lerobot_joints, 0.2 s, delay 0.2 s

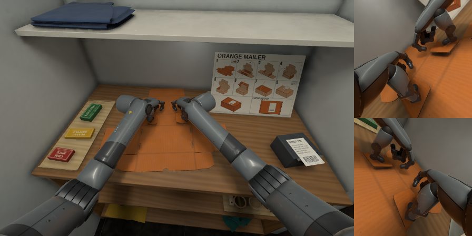R joints 40 12 -33 68 28 -46 5, 722 -18 19, 17 11 -98, 83 52 21, 30, tips 17 14 108, 27 78 109, 6 44 75, -13 40 67. L joints 33 12 -17 74 29 -51 -8, 719 105 19, 18 -11 -98, -86 47 -21, 29, tips 17 -15 108, 27 -78 109, 6 -44 75, -13 -40 67. Torso joints 641. Base. Head 0 46. Camera 131 0 597, 70 0 -72, 0 -100 0
{"right_j1.pos": 40.1, "right_j2.pos": 12.4, "right_j3.pos": -32.7, "right_j4.pos": 67.8, "right_j5.pos": 28.4, "right_j6.pos": -45.7, "right_j7.pos": 5.0, "right_grip.pos": 31, "right_thumb_x.pos": 17.0, "right_thumb_y.pos": 14.4, "right_thumb_z.pos": 107.9, "right_index_x.pos": 26.8, "right_index_y.pos": 77.8, "right_index_z.pos": 108.8, "right_middle_x.pos": 5.6, "right_middle_y.pos": 44.3, "right_middle_z.pos": 74.8, "right_ring_x.pos": -13.1, "right_ring_y.pos": 40.4, "right_ring_z.pos": 67.0, "left_j1.pos": 32.6, "left_j2.pos": 12.2, "left_j3.pos": -17.5, "left_j4.pos": 73.9, "left_j5.pos": 28.5, "left_j6.pos": -51.3, "left_j7.pos": -7.6, "left_grip.pos": 31, "left_thumb_x.pos": 16.7, "left_thumb_y.pos": -15.0, "left_thumb_z.pos": 107.7, "left_index_x.pos": 26.8, "left_index_y.pos": -77.8, "left_index_z.pos": 108.8, "left_middle_x.pos": 5.6, "left_middle_y.pos": -43.9, "left_middle_z.pos": 75.2, "left_ring_x.pos": -13.1, "left_ring_y.pos": -39.9, "left_ring_z.pos": 67.0, "t1.pos": 640.9, "forward.pos": 0.0, "left.pos": 0.0, "turn_left.pos": 0.0, "pan.pos": -0.1, "tilt.pos": 45.8}

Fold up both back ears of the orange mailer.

{"right_j1.pos": 40.1, "right_j2.pos": 12.1, "right_j3.pos": -32.7, "right_j4.pos": 67.4, "right_j5.pos": 28.1, "right_j6.pos": -45.5, "right_j7.pos": 5.5, "right_grip.pos": 32, "right_thumb_x.pos": 17.0, "right_thumb_y.pos": 13.9, "right_thumb_z.pos": 107.8, "right_index_x.pos": 26.8, "right_index_y.pos": 77.1, "right_index_z.pos": 108.7, "right_middle_x.pos": 5.6, "right_middle_y.pos": 44.0, "right_middle_z.pos": 74.2, "right_ring_x.pos": -13.0, "right_ring_y.pos": 40.4, "right_ring_z.pos": 66.8, "left_j1.pos": 32.5, "left_j2.pos": 12.1, "left_j3.pos": -17.6, "left_j4.pos": 73.7, "left_j5.pos": 28.1, "left_j6.pos": -50.9, "left_j7.pos": -7.6, "left_grip.pos": 31, "left_thumb_x.pos": 17.1, "left_thumb_y.pos": -14.2, "left_thumb_z.pos": 107.4, "left_index_x.pos": 26.8, "left_index_y.pos": -77.1, "left_index_z.pos": 108.7, "left_middle_x.pos": 5.6, "left_middle_y.pos": -43.9, "left_middle_z.pos": 74.8, "left_ring_x.pos": -13.1, "left_ring_y.pos": -39.9, "left_ring_z.pos": 67.2, "t1.pos": 640.8, "forward.pos": 0.0, "left.pos": 0.0, "turn_left.pos": 0.0, "pan.pos": -0.1, "tilt.pos": 45.8}
